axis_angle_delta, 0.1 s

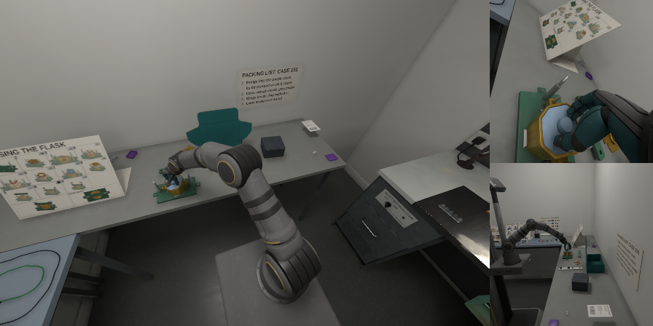R 550 312 74, 0 2 -100, 77 64 1, 39, tips 13 13 105, 17 66 105, 4 63 105. Base. Camera 15 134 705, 63 -21 -74, -32 -95 0

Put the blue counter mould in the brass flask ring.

position: 0.1 0.0 0.5; gripper: 4.1; thumb: 0.0 -0.3 0.0; index: 0.0 -0.2 0.0; middle: 0.0 0.1 0.0
base: 0.0 0.0 0.0
